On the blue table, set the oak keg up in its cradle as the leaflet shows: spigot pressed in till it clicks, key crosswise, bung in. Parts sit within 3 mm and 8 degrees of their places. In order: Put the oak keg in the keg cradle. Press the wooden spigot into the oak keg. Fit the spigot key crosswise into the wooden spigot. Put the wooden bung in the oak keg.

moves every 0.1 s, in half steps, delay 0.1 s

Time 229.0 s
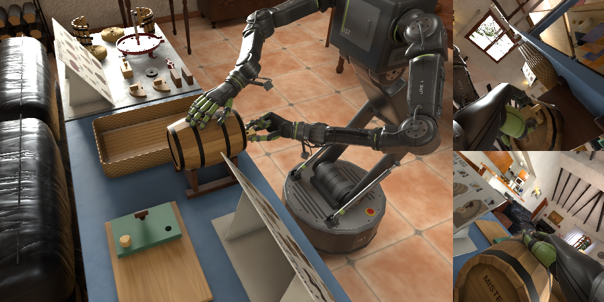C542 R486665466466588466442452434028t566589586i532626612m506638616r479630611l455606598e531632575 L518685477408502462538500408022t515474624i523436625m505436625r490457556l478458551e628651434

R500512506t502499501i500499500m499494504r501494503l500499501 Lt500509500i500489500m500489500r500501502l500501501
Ri500498501m498493505r501493504 Lt500514500i500484500m501483500r500503503l500501504
Rm498492505r501493505l500498501 Lt500510500i500489500m501489500r500502506l500501503
Ri500499501m498491506r501492505 Lt500504500m501496500r500501504l501501505
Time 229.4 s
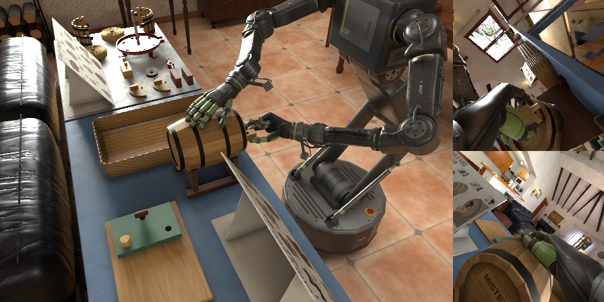C542 R486665466466588466442452434029t569588587i531626612m506638616r479630611l455607598e531632575 L517685477408502462538499408047t515484625i523423625m505422625r490459558l478459553e628651434

Rm498490506r501491506 Ll500500503
Rm498490506r502491506 Lr500500502l500500503
Rm498489506r502491506 Lr500500502
Rm498489507r502490506 L501498504r500500502
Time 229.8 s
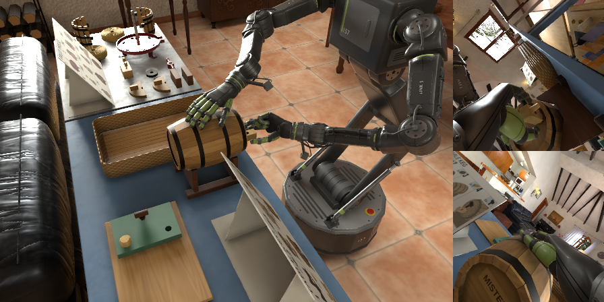C542 R486664466466588466442452434028t569588587i531625612m506637617r479629612l455606598e530632575 L517685477408502462538499408050t515486625i523421625m506421625r490460563l478460558e628651434

Rm498489507r502490506 Lr500500502l501500501
Rm497488507r502490506 L501498504r500500502
R501510507r502489506 L504498505r500500502
R501504507 L509498508l500501501
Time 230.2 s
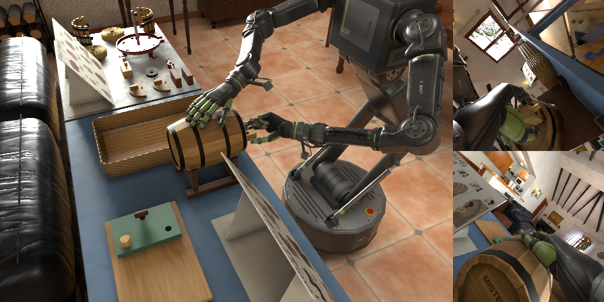C542 R486664466466588466442452434027t569588587i531625612m506635618r479627613l455606598e530632575 L517685477408502462538500408050t515486625i523421625m506421625r490460565l479460559e628651434

R501488507m498488507 L522498510
R501466507502500496500 L536498517
R498446513502500499500m498491505 L545498519
R492432518m499499500r500503499 L546496513
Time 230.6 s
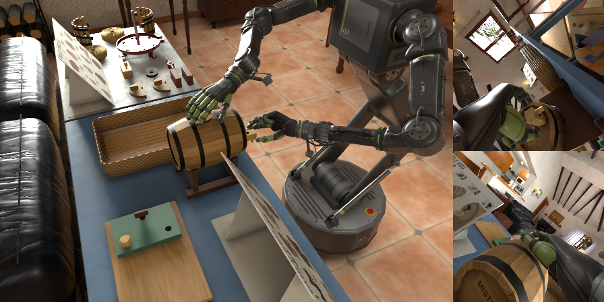C542 R486657467467588467442453433022t569588587i531625612m504624624r481618618l455606598e529627576 L524685480408502462538500408050t515486625i523421625m506421625r490460566l478461560e632651433

R481426533502504499500m501508496r499507496 L540496500
R465428554504508499500m502510495r499507496 L528498484
R455430568504508499500m502507496r499505497 L520498475
R449434573505508496500e488464547 L516498470
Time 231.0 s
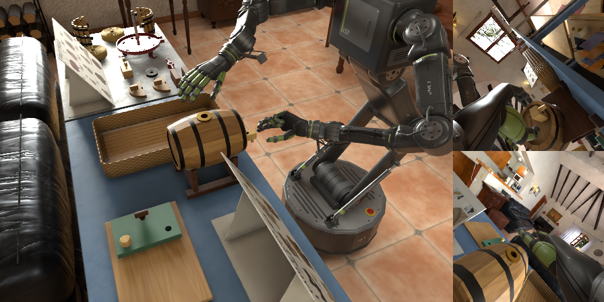C542 R479642477466589470439455435026t569588587i531625612m505633620r480625614l455606598e525617584 L531685477408502462538500408050t515486625i523421625m506421625r490460566l478461560e638649431

R455444565505508496500 L513498473
R468458549503506497500 L509498479
R482474528 L505498488
R493488514500502500500
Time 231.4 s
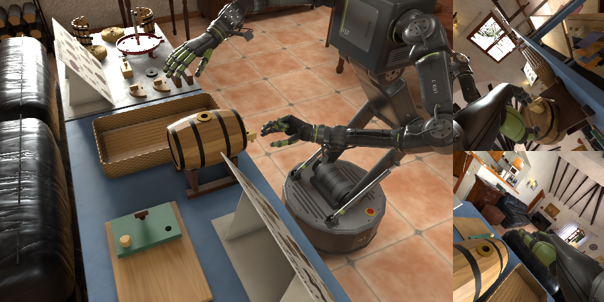C542 R471633488467591473435458437026t569588587i531625612m506634619r480626613l455606598e524612590 L533685472408502462538500408050t515486625i523421625m506421625r490460566l478461560e642646429

L501498502
hold
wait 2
L503498503
L504496505
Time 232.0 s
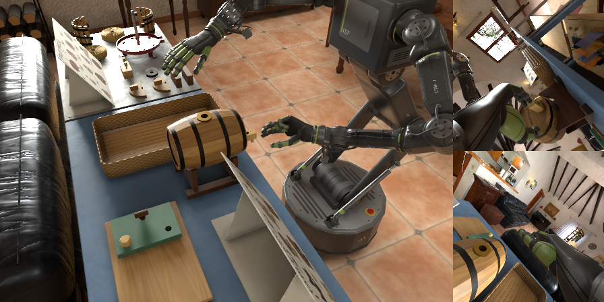C542 R471633488467591473435458437026t569588587i531625612m506634619r480626613l455606598e524612590 L533685472408502462538500408050t515486625i523421625m506421625r490460566l478461560e642646429

hold
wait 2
Rt501497502i499499501m500499501
Rt507481511i495495504m499480507r501491504l501498501
Rt497450530i489488508m498436501r505454508l506479507
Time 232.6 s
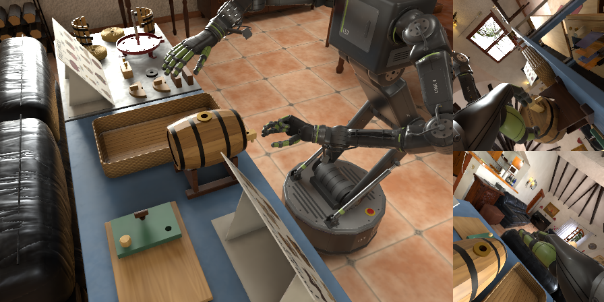C542 R471633488467591473435458437027t569586588i531625613m506633620r480626614l455606598e524612590 L534685472408502462538500408050t515486625i523421625m506421625r490460566l478461560e642646429

Rt468422536i489483510m500418472r509421482l517447498
Rt447423525i490485507m502437450r508429452l522438471
Rt451447508i494491504m503474456r506463450l514458458
Rt475473497m501495479l509486465
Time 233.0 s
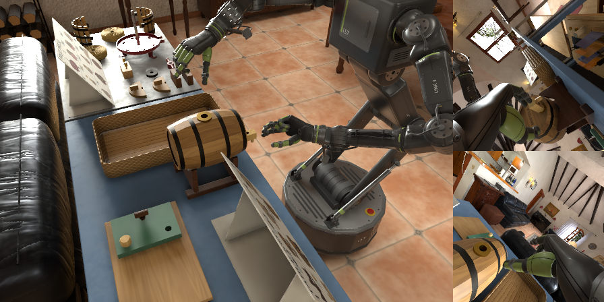C542 R471633488467591473435458437056t535505627i517606624m506545587r490542585l473543585e524612590 L534685472408502462538500408050t515486625i523421625m506421625r490460566l478461560e642646429

Rt488490497m500499494r500499492
Rr500501495l501500495
Rm500500499 B501500503
Rt499499500r500500498 B507498512
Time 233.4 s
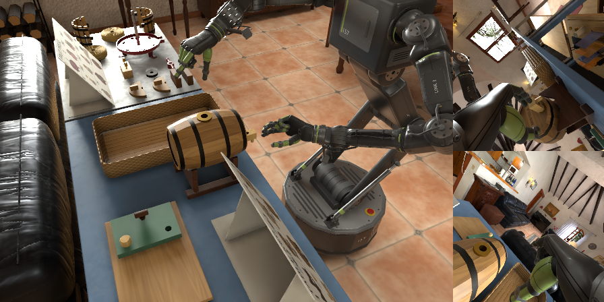C542 R471633488467591473435458437071t516488623i516605624m506543575r490540567l478539560e524612590 L534685472408502462538500408050t515486625i523421625m506421625r490460566l478461560e642646429

Rr500500499 L501498502 B517495526
B527492541
B535490553
B542489562
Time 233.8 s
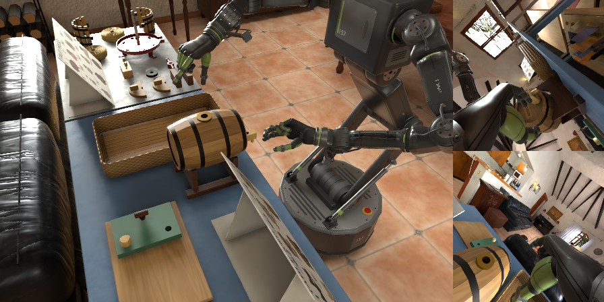C542 R470632472470591470441458431072t515487623i515606624m506544574r490540566l478539560e509612575 L534684462412502453547500412050t515486625i523421625m506421625r490460566l478461560e645646429

B545489567
B545488569
B543489567
B540490562
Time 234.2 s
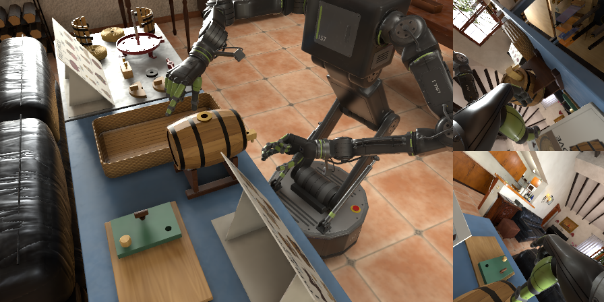C542 R469633436477591465457458420072t515488623i515606624m506544574r490540566l478539560e487612545 L534685439423502436564499423050t515486625i523421625m506421625r490460566l478461560e651646431

B535491553
B527492541
B517495526
L504494505498500501500 B507498512
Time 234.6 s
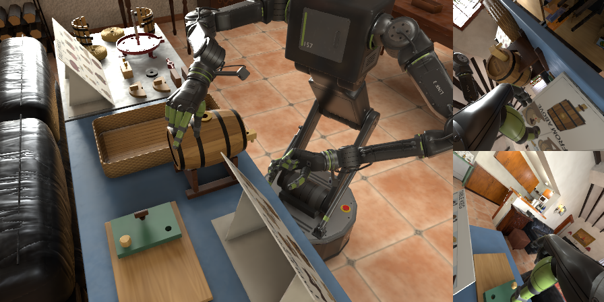C542 R475633410482591462469458415072t515488623i515606624m506544574r490540566l478539560e477612524 L538685423434503425575500434050t515486625i523421625m506421625r490460566l478461560e655646432

B501500503
L504496505 B500500501
B502499503
B504499505
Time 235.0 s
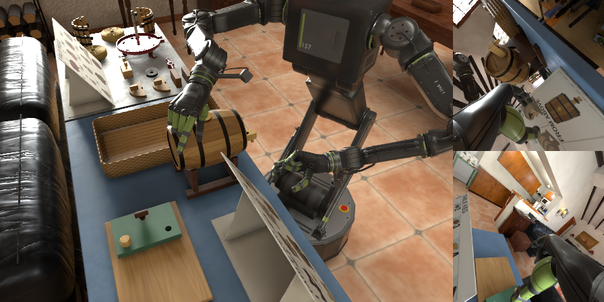C542 R477632409482590461470458414072t515488623i515606624m506544574r490540566l478539560e477612523 L540684422435501424576500435050t515486625i523421625m506421625r490460566l478461560e656646432

B505499506
B505498508
B506498509
B507498510
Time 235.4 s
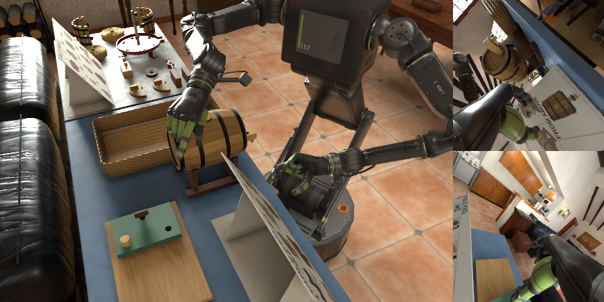C542 R477633404484591461472458414072t515488623i515606624m506544574r490540566l478539560e475612519 L540685419436502423577500436050t515486625i523421625m506421625r490460566l478461560e656646432

B507498511
B508497513
B509497513
B509497514
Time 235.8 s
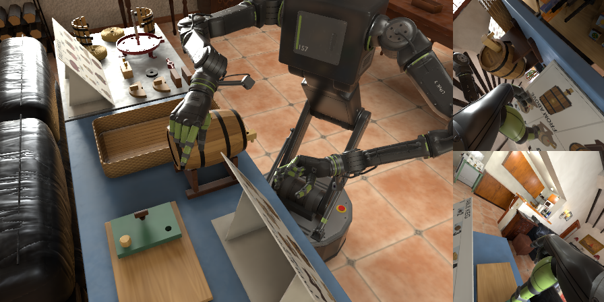C542 R479633399485591461475458413072t515488623i515606624m506544574r490540566l478539560e473612512 L542685416439502421579500439050t515486625i523421625m506421625r490460566l478461560e657646433

B509497514
B510497515
B510497516
B510497516
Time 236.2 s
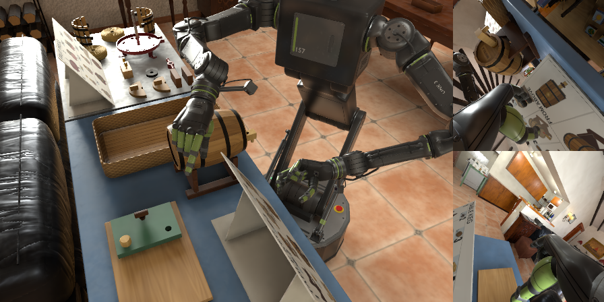C542 R482633391487591460479458412072t515488623i515606624m506544574r490540566l478539560e471612504 L543684411443502418582500443050t515486625i523421625m506421625r490460566l478461560e658646434

B510497515
B510497515
B510497515
B509497515
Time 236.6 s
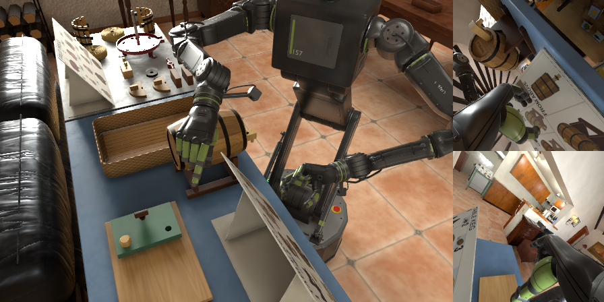C542 R485633384489591459483458411072t515488623i515606624m506544574r490540566l478539560e469612496 L546685407447502415585500447050t515486625i523421625m506421625r490460566l478461560e659646435

B509497514
B509497513
B508498513
B507498512
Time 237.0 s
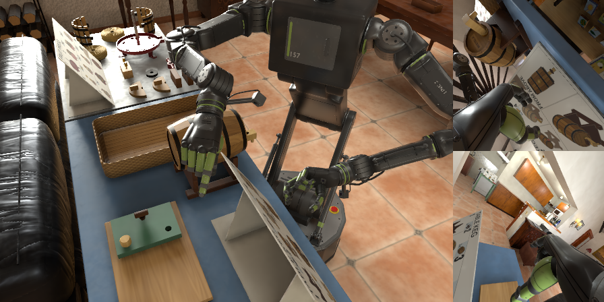C542 R489633377490591459487458410072t515488623i515606624m506544574r490540566l478539560e467612489 L548685403451502413587500451050t515486625i523421625m506421625r490460566l478461560e660646435

B507498510
B506498509
B505498508
B504499507
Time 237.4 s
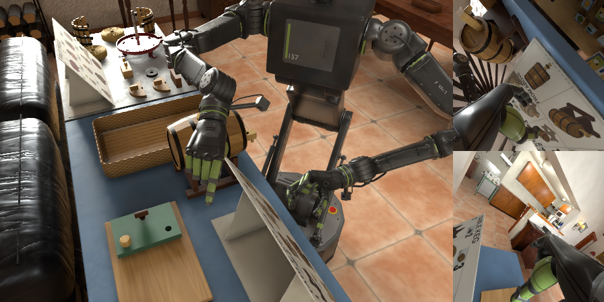C542 R491633372492591459490458410072t515488623i515606624m506544574r490540566l478539560e467612484 L550685400453502412588500453050t515486625i523421625m506421625r490460566l478461560e661646436

B504499505
B503499504
hold
hold
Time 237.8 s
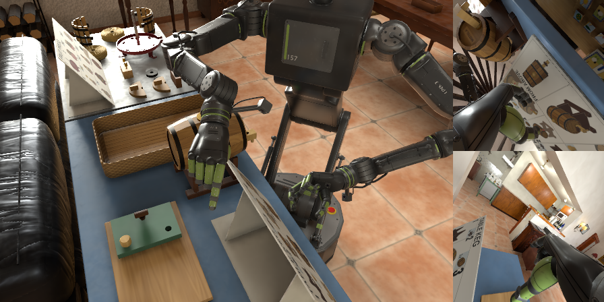C542 R493633370492591459491458410072t515488623i515606624m506544574r490540566l478539560e466612482 L551685398455502411589500455050t515486625i523421625m506421625r490460566l478461560e661646436

B500500501
B501500502
B502499503
B503499503
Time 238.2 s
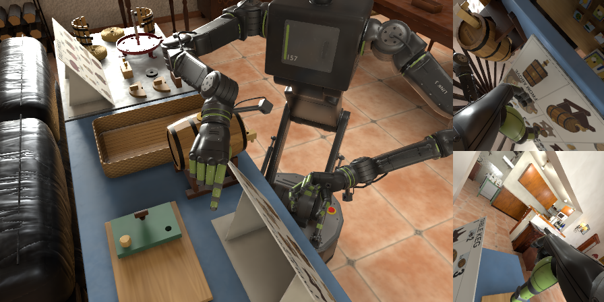C542 R493632370492591458492458410072t515488623i515606624m506544574r490540566l478539560e466612481 L551684398455502411589500455050t515486625i523421625m506421625r490460566l478461560e661646436

B503499505
B503499506
B504499506
B505499506
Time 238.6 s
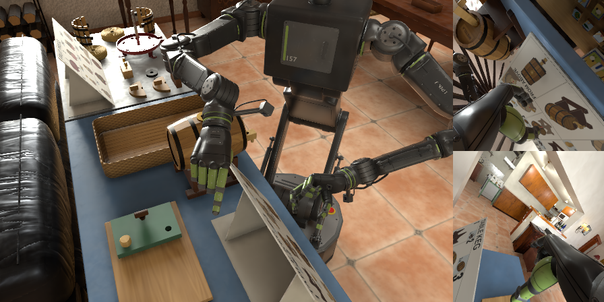C542 R494633367493591458493458410072t515488623i515606624m506544574r490540566l478539560e466612478 L552685397456502410590500456050t515486625i523421625m506421625r490460566l478461560e661646437

B505498507
B505498508
B505499508
B504499507
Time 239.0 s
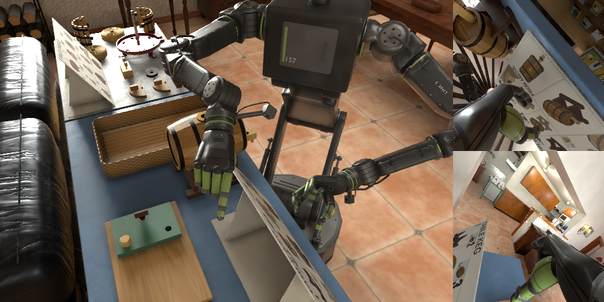C542 R496633364494591458495458409072t515488623i515606624m506544574r490540566l478539560e465612474 L553685394459502409591499458050t515486625i523421625m506421625r490460566l478461560e662646437

B504498507
B504498507
B504499506
B504499505
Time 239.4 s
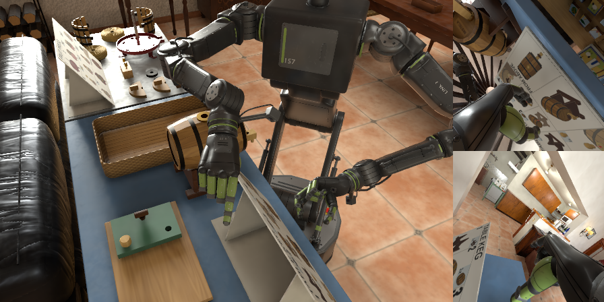C542 R498633361495591458497458409072t515488623i515606624m506544574r490540566l478539560e465612470 L555684393460502408592500460050t515486625i523421625m506421625r490460566l478461560e662646437

B503499504
B502499503
B501500502
hold
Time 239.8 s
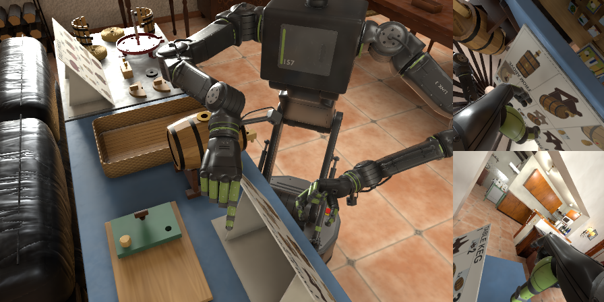C542 R499633359495591458498458409072t515488623i515606624m506544574r490540566l478539560e465612469 L555685392461502408592500461050t515486625i523421625m506421625r490460566l478461560e662646438

hold
hold
hold
R486508512503508500500t500505502i500490502
